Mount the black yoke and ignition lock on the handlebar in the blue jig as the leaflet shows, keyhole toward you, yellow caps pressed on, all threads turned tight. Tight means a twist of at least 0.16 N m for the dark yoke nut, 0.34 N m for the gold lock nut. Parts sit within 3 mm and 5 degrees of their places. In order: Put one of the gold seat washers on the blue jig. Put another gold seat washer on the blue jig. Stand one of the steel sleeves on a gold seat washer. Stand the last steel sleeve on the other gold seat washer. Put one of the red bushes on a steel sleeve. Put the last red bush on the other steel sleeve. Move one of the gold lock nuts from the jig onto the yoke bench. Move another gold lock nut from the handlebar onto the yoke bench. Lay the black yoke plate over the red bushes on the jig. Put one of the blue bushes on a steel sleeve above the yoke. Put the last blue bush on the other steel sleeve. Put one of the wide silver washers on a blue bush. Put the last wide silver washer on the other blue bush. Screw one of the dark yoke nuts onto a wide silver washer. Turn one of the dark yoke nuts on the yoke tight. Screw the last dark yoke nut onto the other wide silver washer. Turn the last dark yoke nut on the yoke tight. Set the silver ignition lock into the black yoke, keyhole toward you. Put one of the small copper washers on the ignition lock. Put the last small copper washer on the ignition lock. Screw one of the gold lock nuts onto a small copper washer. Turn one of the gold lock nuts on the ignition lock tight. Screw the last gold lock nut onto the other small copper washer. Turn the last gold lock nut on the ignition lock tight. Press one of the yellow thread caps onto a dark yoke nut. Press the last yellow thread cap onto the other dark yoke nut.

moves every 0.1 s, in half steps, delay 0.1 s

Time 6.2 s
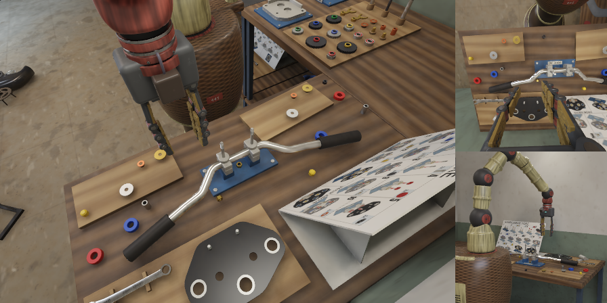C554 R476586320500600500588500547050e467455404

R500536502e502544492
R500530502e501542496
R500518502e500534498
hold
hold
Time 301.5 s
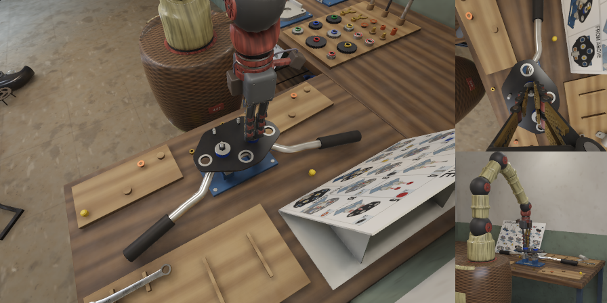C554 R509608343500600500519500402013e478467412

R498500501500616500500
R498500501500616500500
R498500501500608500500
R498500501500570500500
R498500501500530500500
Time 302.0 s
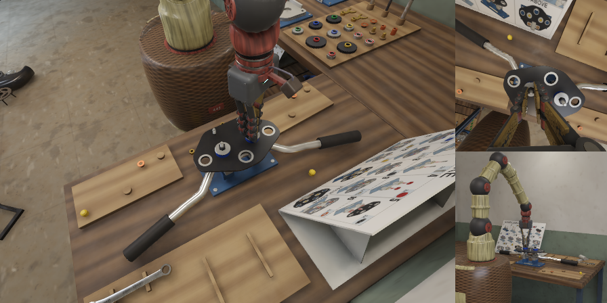C554 R509608343500600500431500428013e478467412

hold
hold
R498498501500500500500
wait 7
R498498501500500500510
R498498501500500500509
R498500501
R498500501500498500500
R498500501500496500500
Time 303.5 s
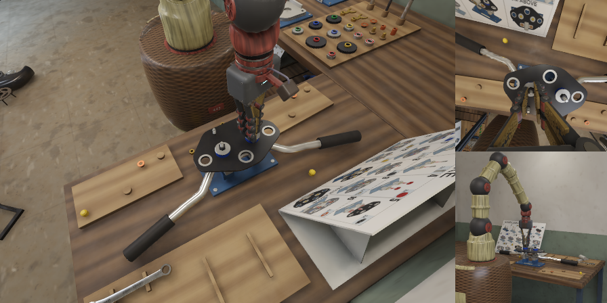C554 R509608343500600500427500432013e478467412

R498500501500486500500
R496502501500472500500
R498502501500440500500
R498502501500408500500
R498502501500390500500
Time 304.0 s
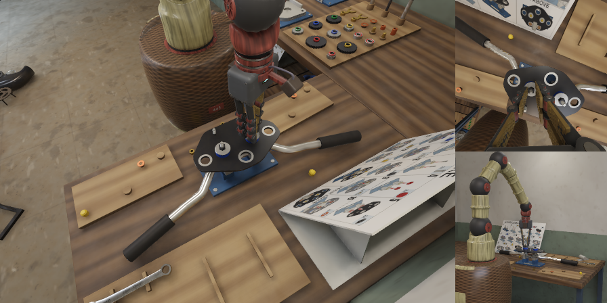C554 R509608343500600500444500417021e478467412

R498502501500386500500
R500502502500384500500
R500502502502384500500
R497502503502386500500
R497502503500386498500
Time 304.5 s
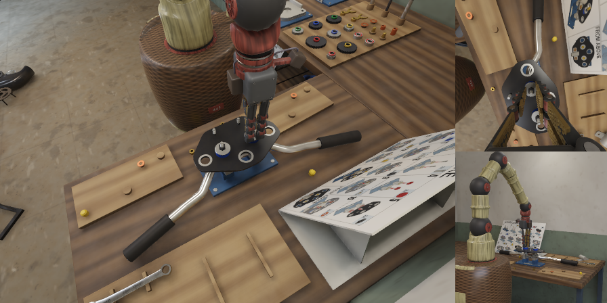C554 R509608343500600500539500408022e478467412

R497502503500386498500
R497502503502386500500
R497502503502386500500
R495502503500386500500
R495502503500386500500
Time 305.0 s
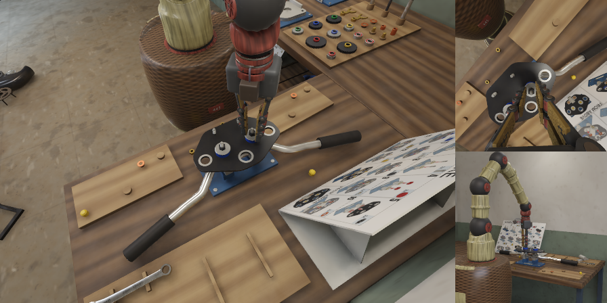C554 R509608343500600500599500484022e478467412

R495502503500386500500
R496502501502386500500
R496502501502388500500
R496502501500388500500
R496502499500386500500
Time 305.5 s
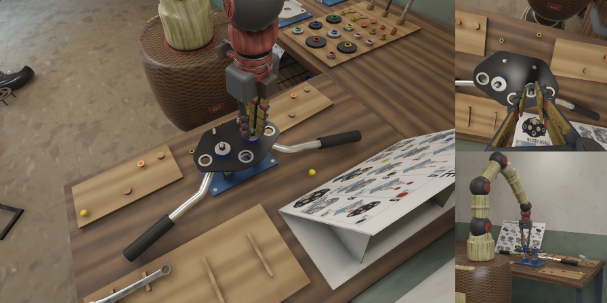C554 R509608343500600500566500575022e478466412

R496502499500386500500
R496502499502386500500
R498502500500386498500
R498502500500386498500
R498502500500386500500
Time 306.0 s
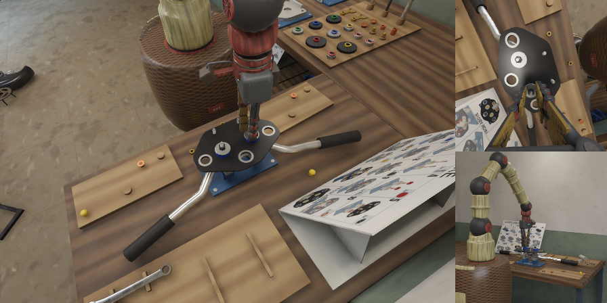C554 R508608343500600500471500596022e478467412

R500502500500386500500
R500502500500386500500
R500502500500394500500
R500502500500432500500
hold
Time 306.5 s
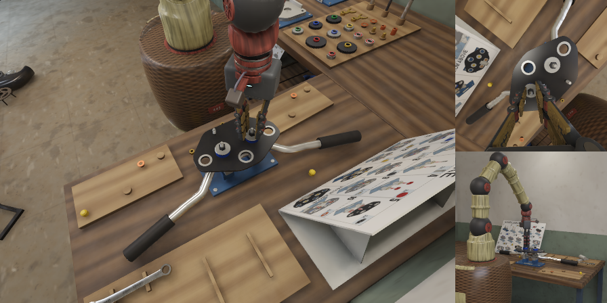C554 R509608342500600500404500528022e478467412

R498502501500496500500
hold
R498502501500500500490
R498502501500502500490
R498502501500504500490
R498502501500506500500
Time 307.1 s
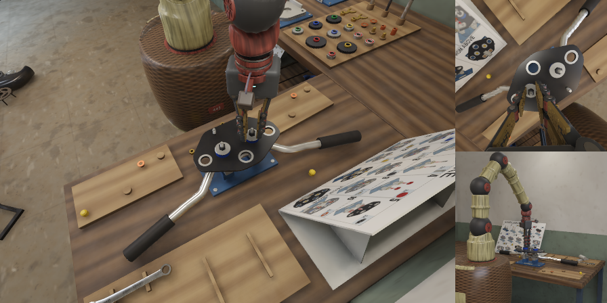C554 R509608342500600500401500516022e478467411

R498502501500508500491
R496500501500516500493
R495500503500528500493
R495500503500560500493
R493502502500590500500
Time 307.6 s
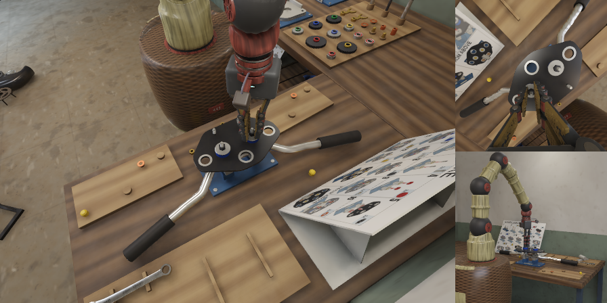C554 R509608342500600500404500527014e478467411

R493502504500606500500
R493502504500610502500
R495502505501612502500
R495502505502612500500
R495502505500610500500
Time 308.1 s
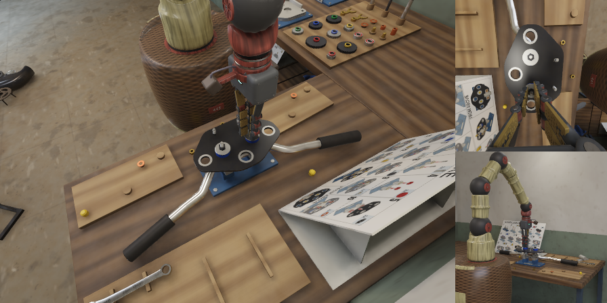C554 R508608343500600500459500591013e478467412

R497502505500610500500
R497502505500612500500
R497502505500612500500
R499502506500610500500
R499502504500610500500
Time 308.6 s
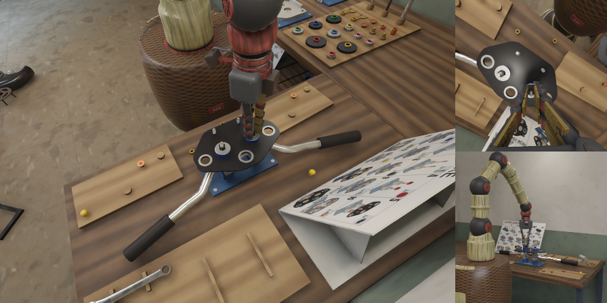C554 R508608343500600500552500586013e478466412

R499502504500612500500
R499502504500612500500
R499502504500610500500
R500502502500610500500
R500502502500612500500
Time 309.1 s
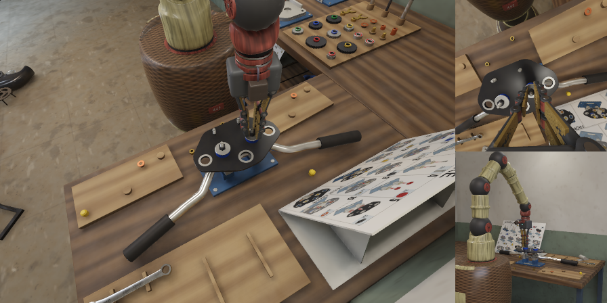C554 R509608344500600500600500506013e478466413

R500502502500612500500
R500502500500610500500
R500502500500604500500
R498502501500568500500
R498502501500530500500
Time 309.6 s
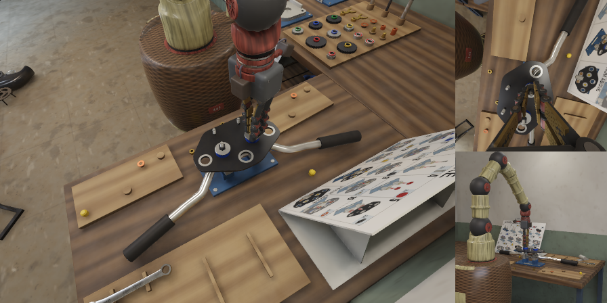C554 R510608344500600500563500423013e478467412

hold
hold
R498502501500508500500
R498502501500514500500
R498502501500522500500
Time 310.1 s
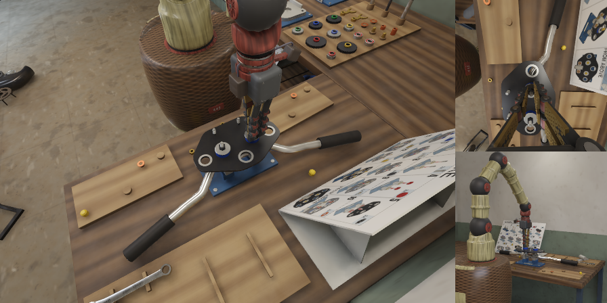C554 R510608343500600500552500415013e478467412

R498502501500528500500
R498502501500530500500
R498502501500532500500
R498502501500532500500
R498502501500530500500
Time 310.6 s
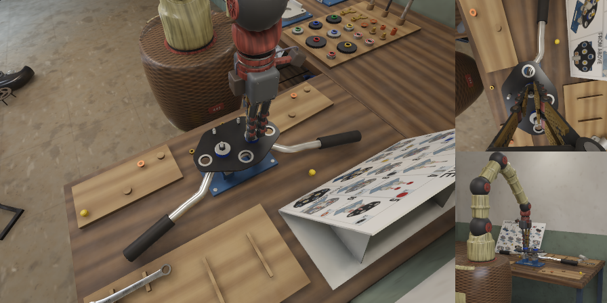C554 R510608343500600500533500406013e478467412

R498502501500524500500
R498498501500498500500
hold
hold
hold
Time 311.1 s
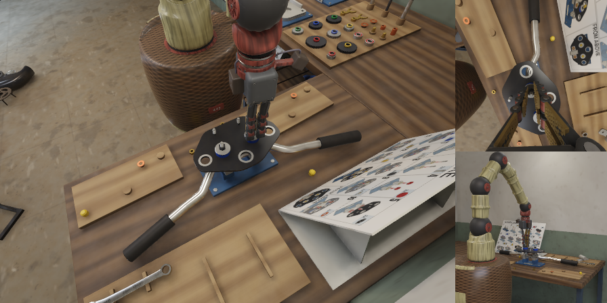C554 R510608343500600500524500403013e478467412

hold
R498498501500506500500
R498498501500514500500
R498498501500520500500
R498498500500522500500
R498498501500520500500
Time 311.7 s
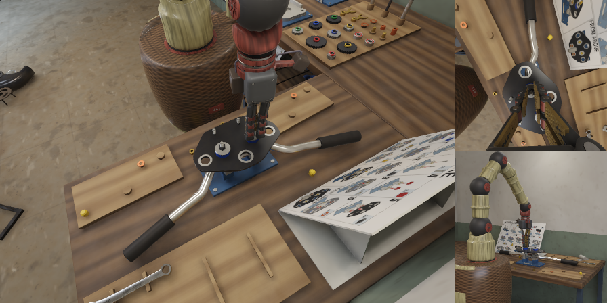C554 R510608343500600500517500401013e478467412

R498498501500514500500
R498498501500512500500
R498498501500510500500
R498498501500510500500
R498498501500510500500
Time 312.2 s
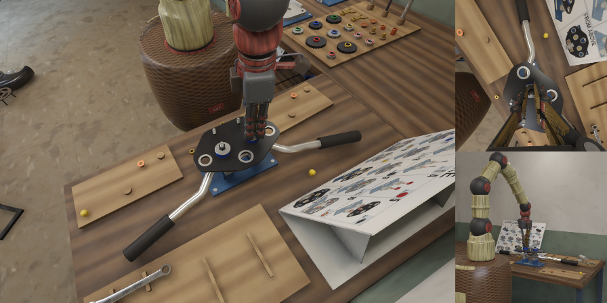C554 R510608343500600500508500400013e478467412

hold
hold
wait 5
R498496501500504500540
R498496501500502500540
R498496501500502500540
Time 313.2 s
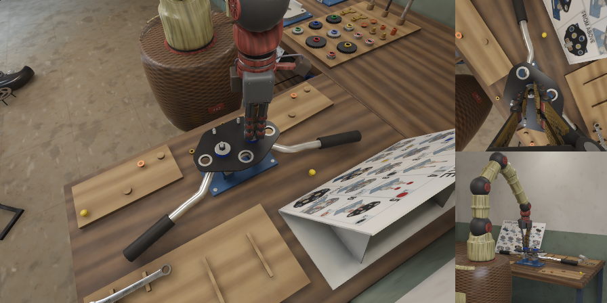C554 R510608343500600500505500400013e478467412

R498496501498502500540
R498496501500502500540
R498498501500502500540
R498498500500502500540
R498498500500500500540
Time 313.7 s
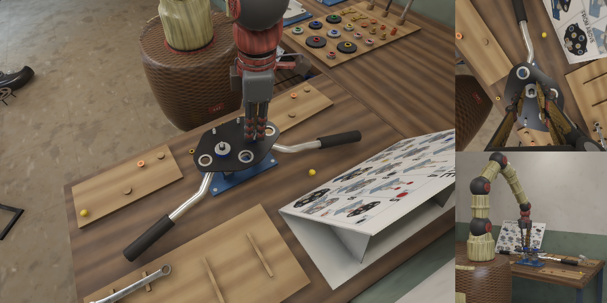C554 R510608343500600500504500400030e478467412

R498498500500500500540
R498498501500500498536
hold
R496496501
hold
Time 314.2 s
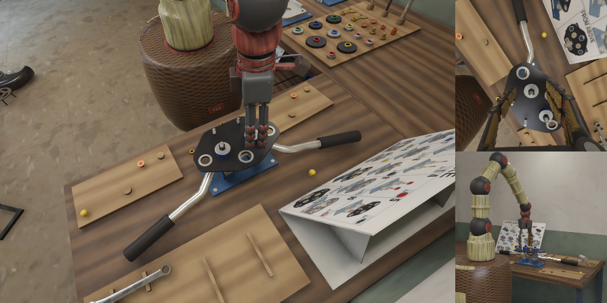C554 R510608343500600500504500400076e478467412

hold
hold
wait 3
R496480499
R495454495498498500500
R486442472498488500500
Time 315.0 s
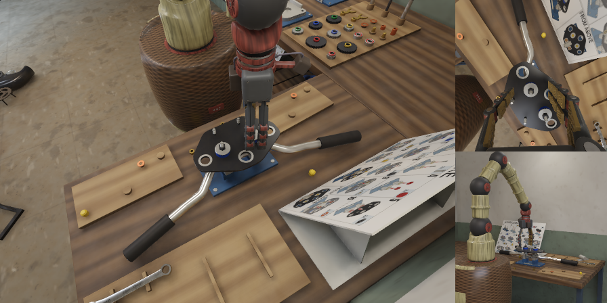C554 R510606343500600500504500400080e478466412

R470456439500476500500
R458482409502466500500
R456504396502464500500
R455516398500462500500
R454518402498462501500
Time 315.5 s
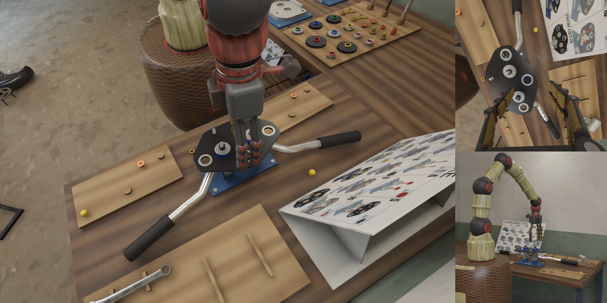C554 R502600324501600501529500404080e476467405

R454518404498462501500
R454518404498462500500
R454520402498462500500
R455520400498462501500
R456520403498462501500
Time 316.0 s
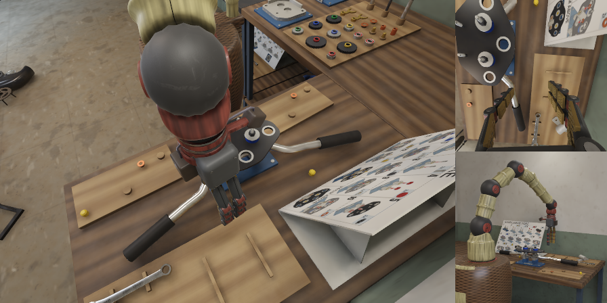C554 R490605298501600501560500420080e474477386

R458518403498462500500
R458518403498464500500
R456520403498464501500
R456520403498462501500
R458518403498462500500
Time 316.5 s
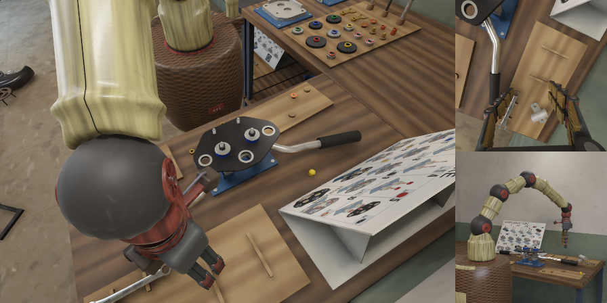C554 R478611272500600501583500444080e469493367

R458518403498462500500
R458518403496462499500
R460526410496466501500
R466536420498470501500
R477542443498476501500
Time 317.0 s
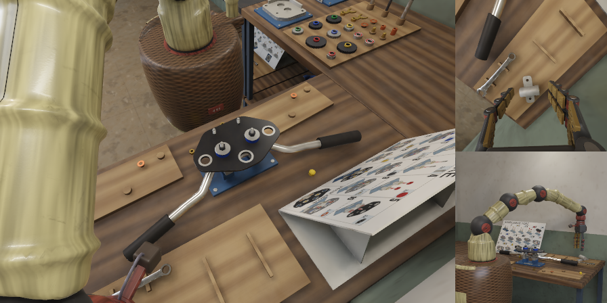C554 R467617247501600501596500474080e464515349

R488540472
R499526496
hold
hold
hold
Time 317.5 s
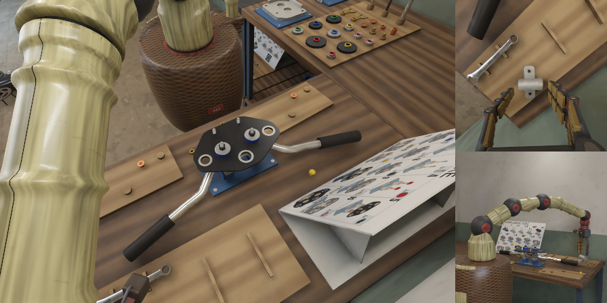C554 R464625241500600500598500481080e463529343

R501498502
hold
hold
hold
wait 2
R501496504
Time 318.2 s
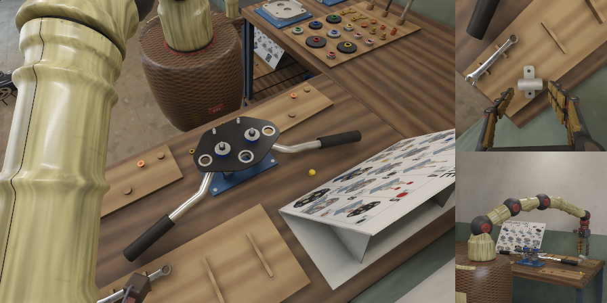C554 R464625241500600500598500481080e463528343

R502496507
hold
R502494507
hold
hold
hold
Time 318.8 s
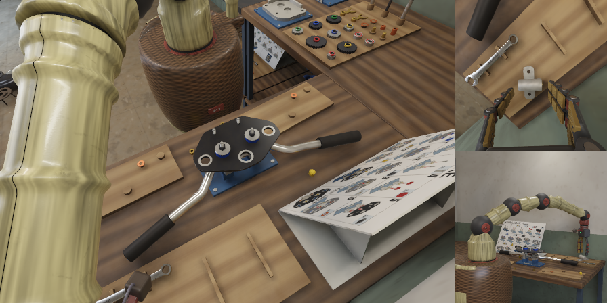C554 R465625241500600500598500481080e463528343

R500498508
R501500513
R501502515
R501504511
R501506506
R501508504
